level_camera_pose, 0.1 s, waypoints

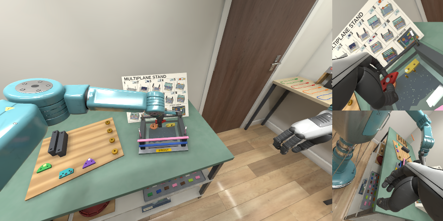R 390 325 203, 0 100 0, -100 0 4, 26, tips 16 26 125, 24 67 126, 6 68 126. L -33 421 416, 1 100 0, 11 0 -99, 10, tips 18 -29 107, 18 -64 108, 6 -45 62. Base. Head 4 39. Camera 556, 0 63 77, 100 0 0
R598581301500600500400500504026t500500500i500500500m500500500 L492605354501600500511500401010t500500500i500500500m500500500 B500500500 E500500

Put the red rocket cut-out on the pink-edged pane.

R598581301500600500400500504027i500501500m501500500 L502610355501600499506499400000t501496498i501505498 E504502
